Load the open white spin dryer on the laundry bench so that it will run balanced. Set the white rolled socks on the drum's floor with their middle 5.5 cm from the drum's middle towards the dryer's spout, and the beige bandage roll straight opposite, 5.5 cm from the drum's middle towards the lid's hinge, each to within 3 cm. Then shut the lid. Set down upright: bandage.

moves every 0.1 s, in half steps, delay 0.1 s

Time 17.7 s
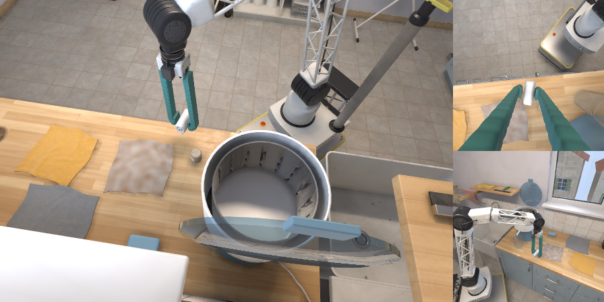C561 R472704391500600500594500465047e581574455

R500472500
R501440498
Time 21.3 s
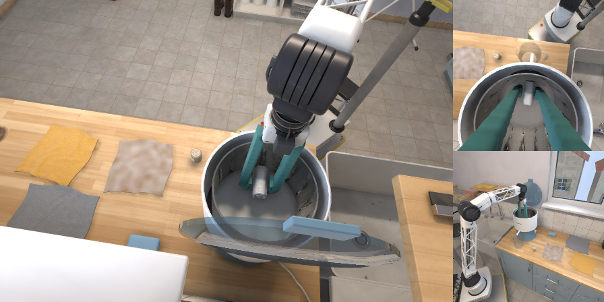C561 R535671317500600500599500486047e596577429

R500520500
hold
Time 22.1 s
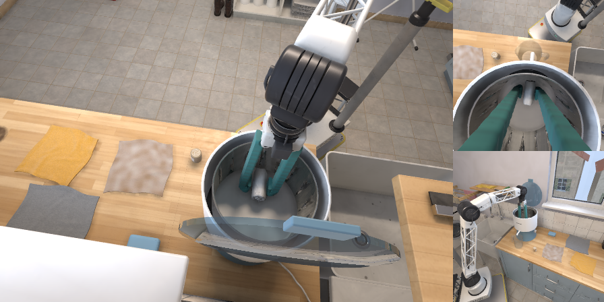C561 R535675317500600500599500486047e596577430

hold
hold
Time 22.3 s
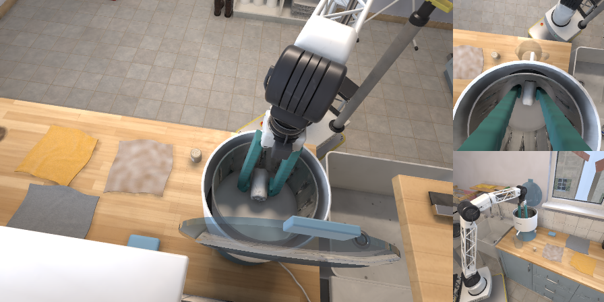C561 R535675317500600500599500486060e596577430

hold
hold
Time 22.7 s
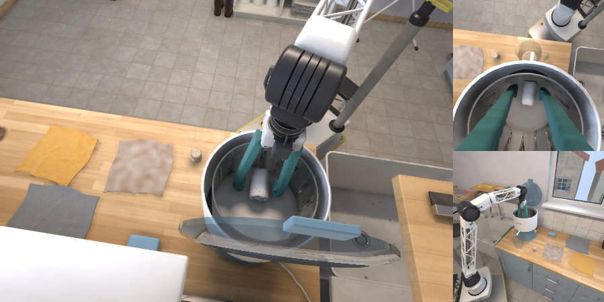C561 R535675317500600500599500486084e596577430

R500458500
R499428497
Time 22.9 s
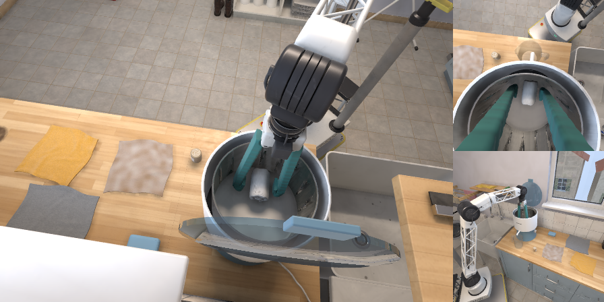C561 R535674317500600500599500486084e596577430

R499406493
R499394482497500501500
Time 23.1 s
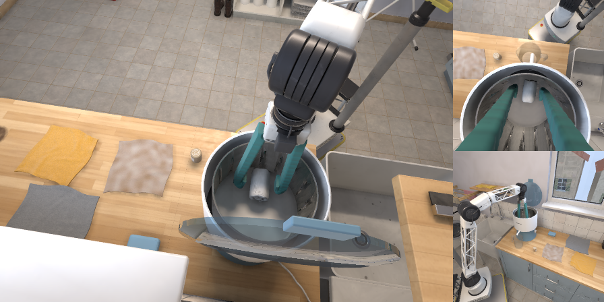C561 R535666316500600500599500486084e596577429

R496394468497500503500
R488396465495500502500
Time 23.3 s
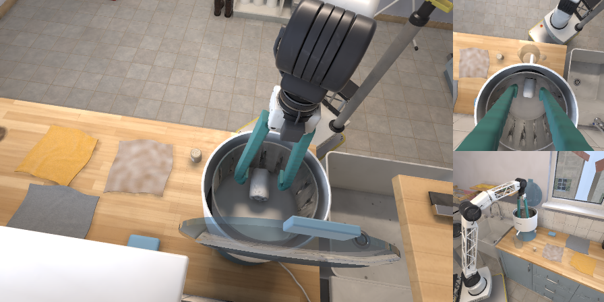C561 R535655315499600499599500486084e595578427

R480400470495500502500
R462408498495500502496
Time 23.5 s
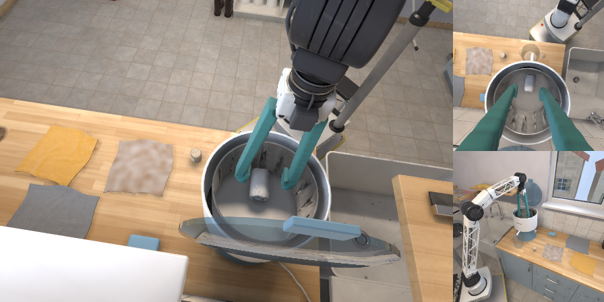C561 R535646312498600497599501486084e593580423

R445430529
R429456562
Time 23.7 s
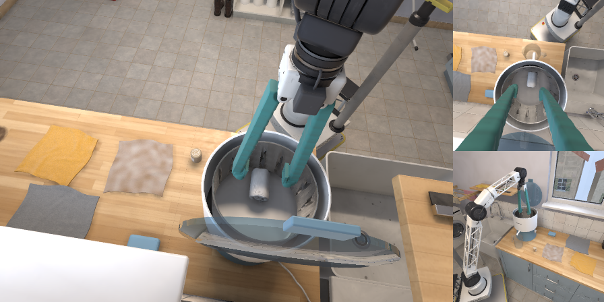C561 R532636309497600495599502486084e590582419

R427480578503500499500
R427492589
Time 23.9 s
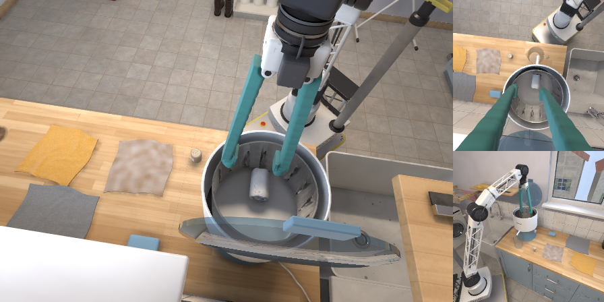C561 R525629314497600493599502486084e586582420

R427500589506500502500
R429500590
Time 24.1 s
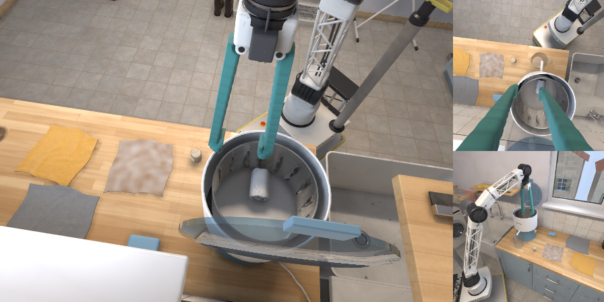C561 R516627325499600494599500486080e584581425

R430502588506500502500
R432510587507500503500
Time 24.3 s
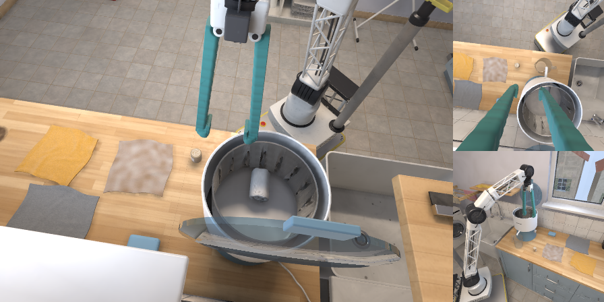C561 R508627335499600494599500486080e582580430

R432528582507500503500
R439550575
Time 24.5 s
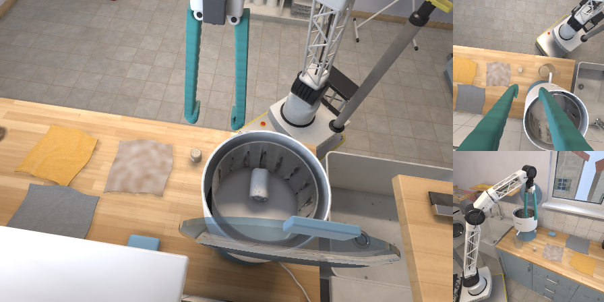C561 R502628342499600495599500487080e580579434

R448572563506500502500
R462590545
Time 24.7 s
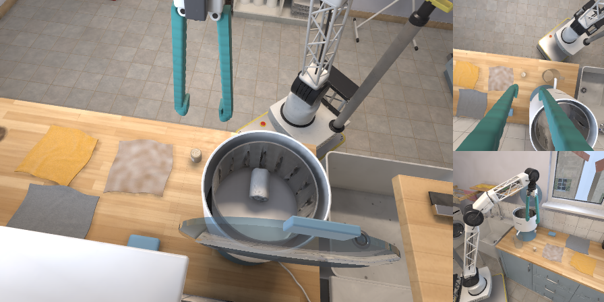C561 R494633352500600497599500487080e580578438

R475602531
R485606522503500503500
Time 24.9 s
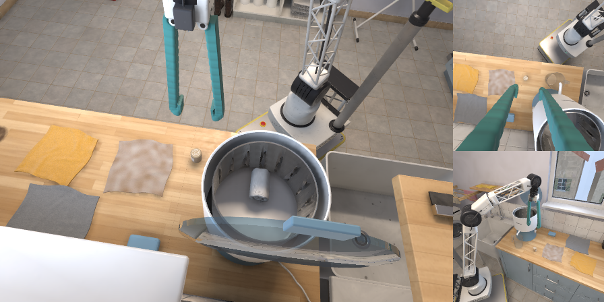C561 R489643357500600498599500487080e580577442

R487610516
R490612513502500501500
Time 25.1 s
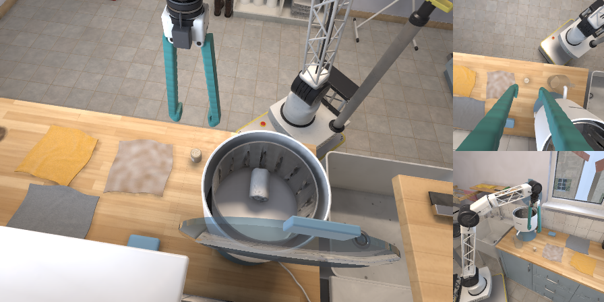C561 R488651359500600498599500487080e582576444

R493610512
R492610510
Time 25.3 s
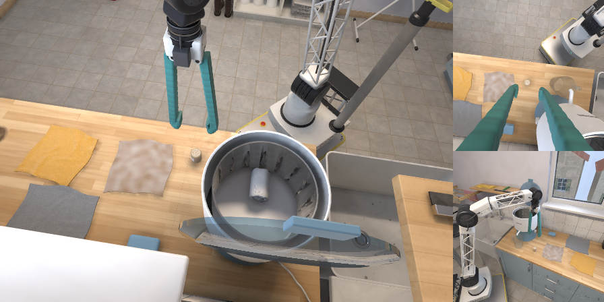C561 R487666361500600499599500487080e583576445

R494608509
R495606507
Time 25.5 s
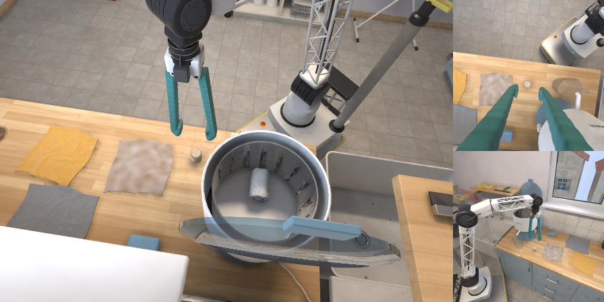C561 R486675362501600500599499487080e583576446

R496600505
R497582503
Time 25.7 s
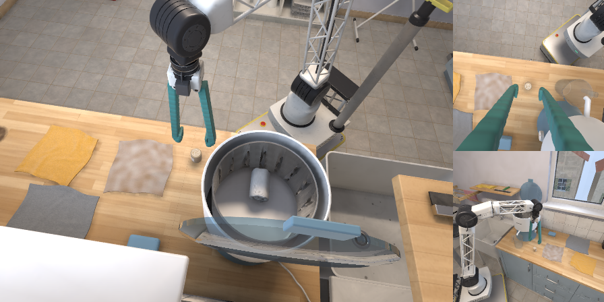C561 R485690363501600500599499487080e583576446

R499560502
R502534501
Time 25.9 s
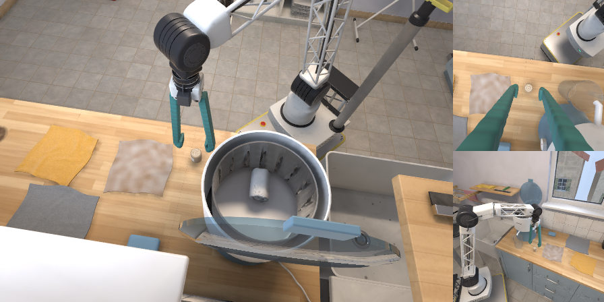C561 R485698364501600500599499487080e582576446

hold
R500500500500500500500
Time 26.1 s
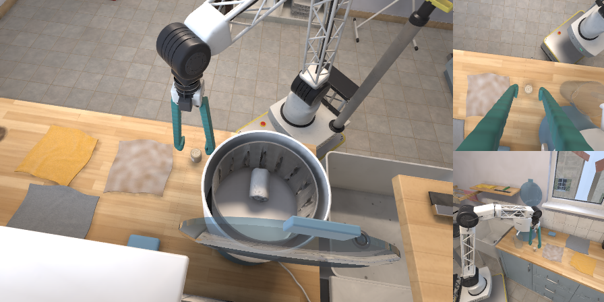C561 R485704364500600500599500487080e582576445

hold
hold
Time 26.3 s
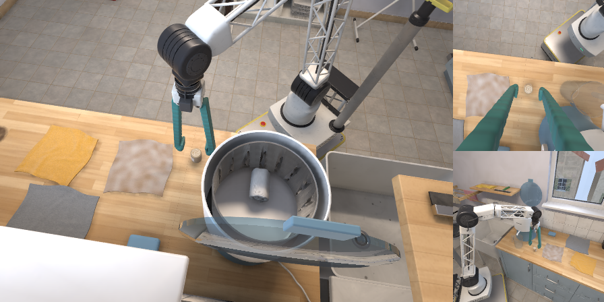C561 R485704364500600500599500487080e582576445

R500526500
R500552500
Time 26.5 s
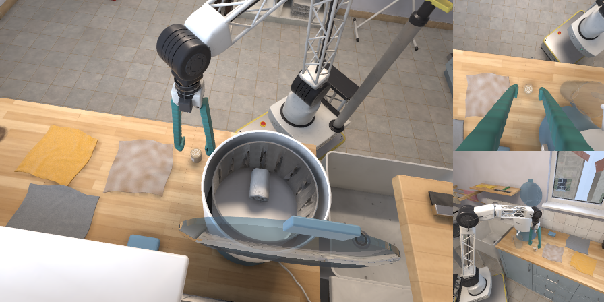C561 R485704364500600500599500487080e582576445

R500564500
R500558500499500502482
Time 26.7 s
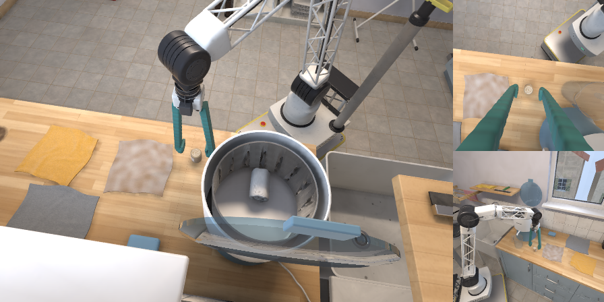C561 R485708364500600500599500487080e581576444

R500552500
R502538501
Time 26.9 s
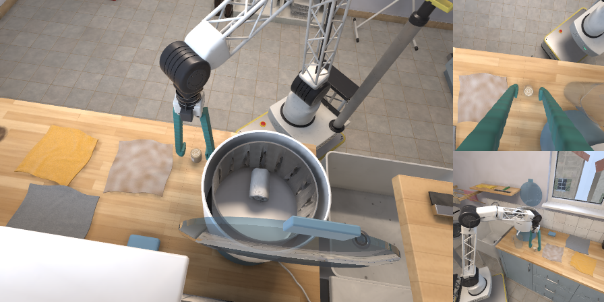C561 R485716364500600500599500487080e580577443

R500520500500500500500
hold
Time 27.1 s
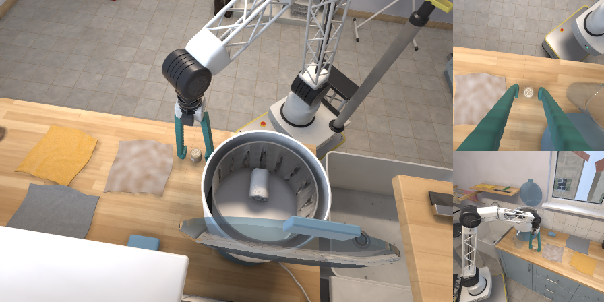C561 R485721364500600500599500487071e579577443

hold
R500500500500500500466
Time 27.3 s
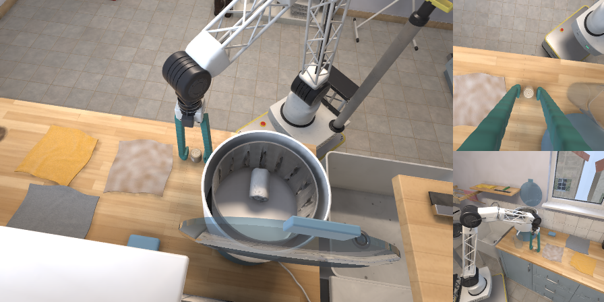C561 R485722364500600500599500487062e579577443

hold
hold
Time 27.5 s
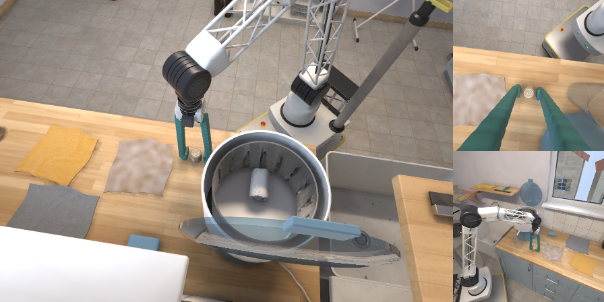C561 R485721364500600500599500487057e579577443

hold
hold
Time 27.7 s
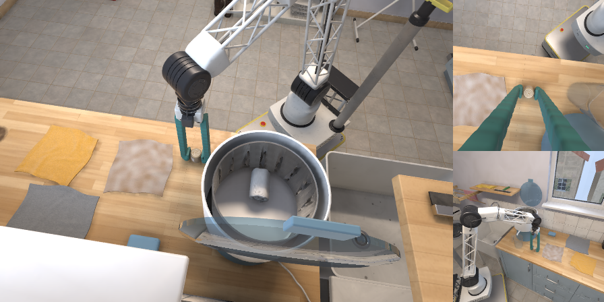C561 R485722364500600500599500487042e578577442

hold
hold
